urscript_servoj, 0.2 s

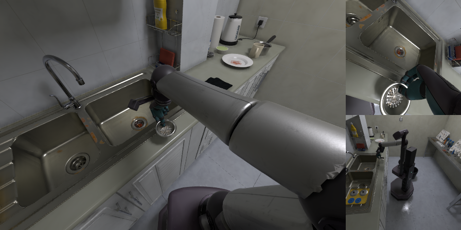R joints -17 -4 18 106 -2 59 -3, 354 213 907, -22 -24 -95, 76 56 -32, 0, tips 15 40 125, 22 52 122, 5 52 122, -10 40 66, -21 39 59. Torso joints 451. Base. Head 2 48. Camera 19 157 1334, 67 2 -74, 4 -100 0
servoj([-0.3008, -0.0639, 0.3055, 1.8471, -0.0310, 1.0316, -0.0459])
rq_move(255)
set_thumb([0.015, 0.040, 0.125])
set_index([0.022, 0.052, 0.122])
set_middle([0.005, 0.052, 0.122])
set_ring([-0.010, 0.040, 0.066])
set_little([-0.021, 0.039, 0.059])
set_torso([0.451])
set_base([0.000, 0.000, 0.0000])
set_head([0.0357, 0.8388])

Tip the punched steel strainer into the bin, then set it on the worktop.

servoj([-0.3077, -0.0457, 0.3146, 1.9216, -0.0325, 0.9364, -0.0288])
set_thumb([0.016, 0.055, 0.120])
set_index([0.021, 0.046, 0.120])
set_middle([0.005, 0.047, 0.119])
set_little([-0.021, 0.039, 0.060])
set_base([0.000, 0.000, -0.0002])
